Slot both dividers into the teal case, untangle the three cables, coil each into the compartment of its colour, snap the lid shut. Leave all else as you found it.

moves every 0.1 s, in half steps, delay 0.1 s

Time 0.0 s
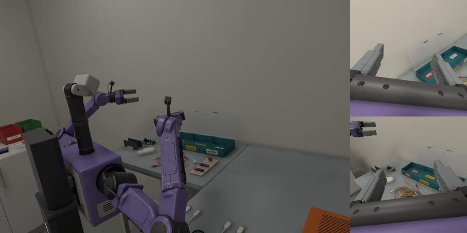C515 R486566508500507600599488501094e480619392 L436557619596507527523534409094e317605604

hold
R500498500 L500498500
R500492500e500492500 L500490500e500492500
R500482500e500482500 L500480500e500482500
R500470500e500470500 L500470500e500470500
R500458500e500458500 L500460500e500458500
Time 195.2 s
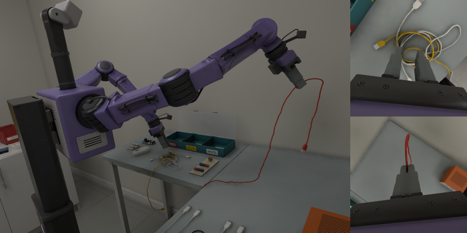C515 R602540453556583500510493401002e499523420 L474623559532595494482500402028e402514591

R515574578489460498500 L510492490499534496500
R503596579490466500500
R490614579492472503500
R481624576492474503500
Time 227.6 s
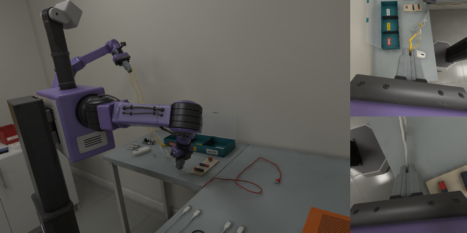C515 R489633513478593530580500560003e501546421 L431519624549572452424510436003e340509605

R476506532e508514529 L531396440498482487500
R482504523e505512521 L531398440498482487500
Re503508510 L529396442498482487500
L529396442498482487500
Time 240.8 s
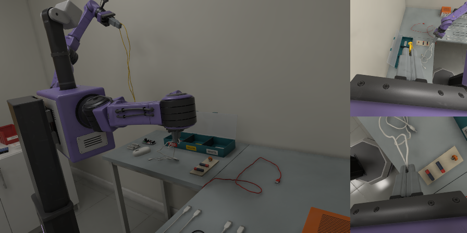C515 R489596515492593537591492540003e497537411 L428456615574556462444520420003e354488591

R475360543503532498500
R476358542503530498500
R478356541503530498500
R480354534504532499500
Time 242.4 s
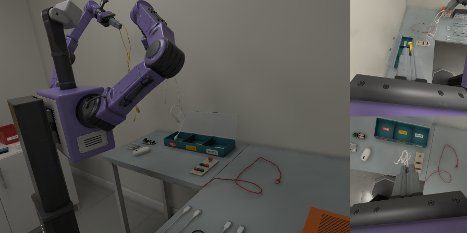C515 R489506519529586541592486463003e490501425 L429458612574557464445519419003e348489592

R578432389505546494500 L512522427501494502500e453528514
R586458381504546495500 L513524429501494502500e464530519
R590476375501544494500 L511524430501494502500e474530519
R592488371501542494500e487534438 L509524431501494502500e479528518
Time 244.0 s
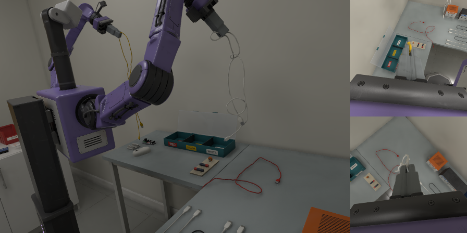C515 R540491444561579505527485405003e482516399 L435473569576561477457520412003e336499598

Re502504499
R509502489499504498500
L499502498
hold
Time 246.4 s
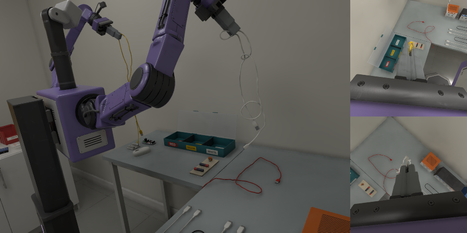C515 R545491436562579500519484403003e482517399 L436475564576561478458520411003e338499598

hold
hold
hold
hold
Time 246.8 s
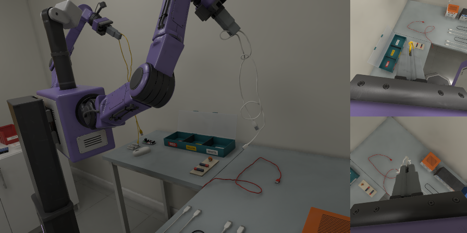C515 R545491436562579500519484403003e482517399 L436475564576561478458520411003e338499598

hold
hold
hold
hold
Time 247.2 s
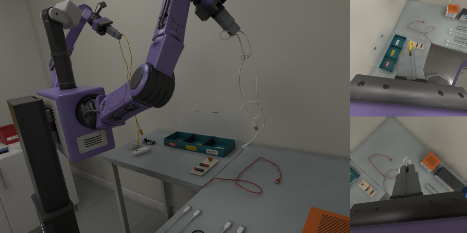C515 R545491436562579500519484403003e482517399 L436475564576561478458520411003e338499598

hold
hold
hold
hold
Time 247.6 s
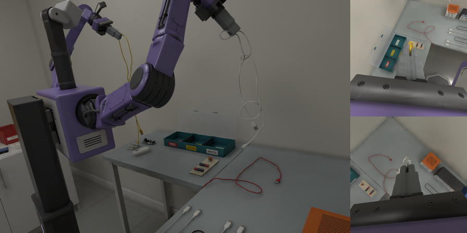C515 R545491436562579500519484403003e482517399 L436475564576561478458520411003e338499598

hold
hold
hold
hold
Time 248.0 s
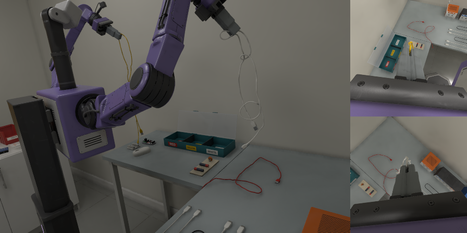C515 R545491436562579500519484403003e482517399 L436475564576561478458520411003e338499598

hold
hold
hold
hold
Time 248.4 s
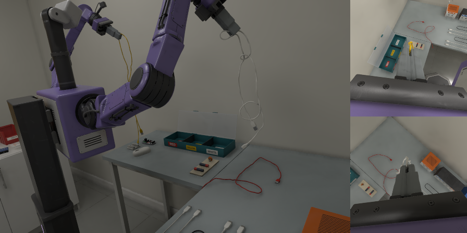C515 R545491436562579500519484403003e482517399 L436475564576561478458520411003e338499598

hold
hold
hold
hold
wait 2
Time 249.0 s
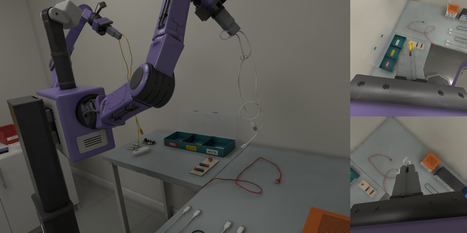C515 R545491436562579500519484403003e482517399 L436475564576561478458520411003e338499598

hold
B505500500
B518500500
B534500500
B546500500
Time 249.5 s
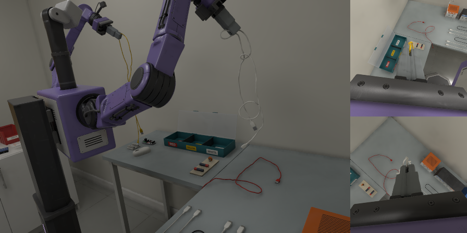C515 R545490437562578500519484403003e485517401 L437474564576561479458521412003e340499600

B550500500
B546500500
B535500500
B519500500
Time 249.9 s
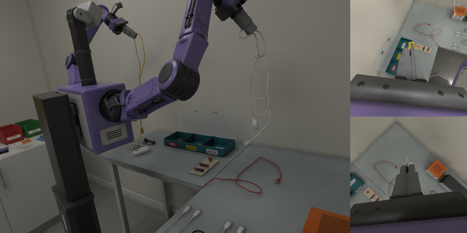C515 R564491452562579499520484403003e500517413 L455475579575562478458520411003e355499612

hold
R487494489
hold
hold
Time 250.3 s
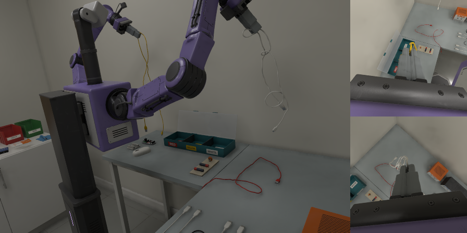C515 R565491454562578500519484403003e503517416 L457474581576561478458520412003e359499615

hold
hold
hold
hold
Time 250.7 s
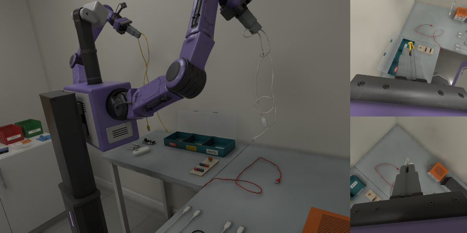C515 R566491454562579499520484403003e503517416 L457475582576562478458520411003e359499615

hold
hold
hold
hold
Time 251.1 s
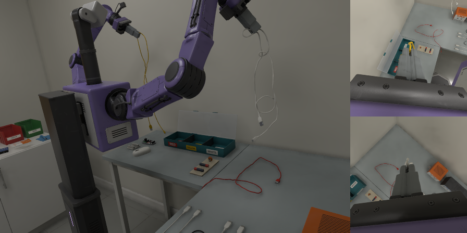C515 R566491454562578500519484403003e503517416 L457475581576561478458520411003e359499615

hold
hold
hold
hold
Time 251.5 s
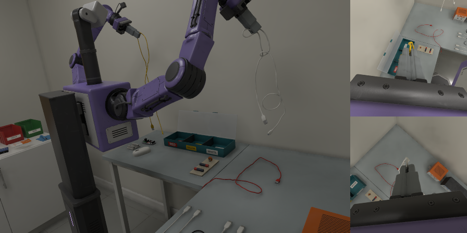C515 R566491454562578500519484403003e503517416 L457475581576561478458520411003e359499615

hold
hold
hold
hold
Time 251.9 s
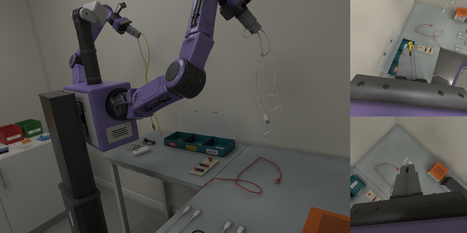C515 R566491454562579500520484403003e503517416 L457475581576561478458520411003e359499615

hold
hold
R517514485500502500500 L511506482
R535528470500504500500 L525514462501500502500
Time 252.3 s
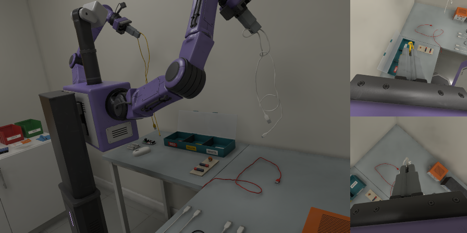C515 R566491454562579500519484403003e503517416 L457475581576561478458520411003e359499615

R561548451500506500500 L538522440502500503500
R579562435500508500500e516554495 L550526426504498505500
R589572428500508500500 L554530418504498505500
R590578427500510500500 L554532418504498505500
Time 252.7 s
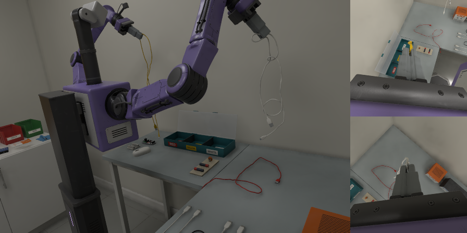C515 R573496448562579498517484403003e505522415 L461477574575563479458521412003e362496614

R585584433500510500500 L553532420504500505500
R580592444500510500500 L550532419504500505500
R573602457 L552530418504500505500
R568614471 L553532417
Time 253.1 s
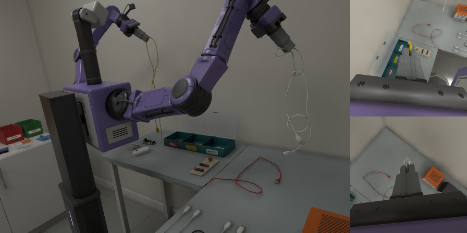C515 R586509437561579495512484402003e506530414 L470482561573566481458521412003e370490610

R560622484 L556532417502500503500
R552628494 L554534418504498505500
R544630503 L551538424502498506500
R540630508500500500500 L545546430502498506500
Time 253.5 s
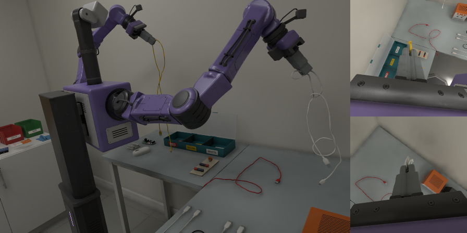C515 R597527434561579494511484402003e504538411 L478487548572568483458522412003e378485605

R541630512 L534558445502500506500
R541630515 L525570462502500506500
R541630519 L513578481502500506500
R539628526 L505584494502500506500
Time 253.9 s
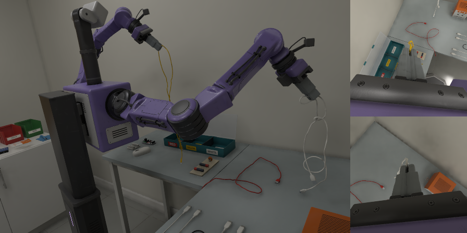C515 R603548435561579493510484402003e502544409 L485495539569571484458522412003e386482600

R538628532502498499500 L500586503502500506500
R539626536 L497586510500500507500
R541626542504498499500 L492588520501498509500e495512521
R540624545 L487590534500494510500
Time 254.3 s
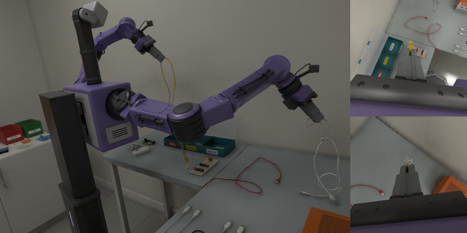C515 R610568439561579494511484402003e502545409 L485508538567573485457521412003e388484602

R540624548 L480592551501488512500
R538624546 L474592566501486512500
R537622547503498498500 L471592576502484513500
R535622549 L468592582502482513500
